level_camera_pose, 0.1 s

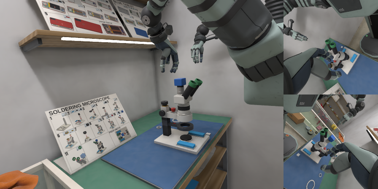R 328 7 931, 1 100 0, -71 0 -70, 38, tips 13 14 105, 20 64 105, 5 64 105, -8 34 55. L 101 26 628, -17 99 1, -76 -12 -64, 44, tips 12 -11 105, 20 -68 105, 5 -68 105, -8 -34 56. Base. Camera 420, -2 18 98, 99 11 0
R582502483501600500429500430038t500500500i500500500m500500500r500500500 L525506407483599501424488436044t500500500i500500500m500500500r500500500 B500500500

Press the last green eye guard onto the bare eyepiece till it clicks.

Rt500499500 L517505404492600500433495426044
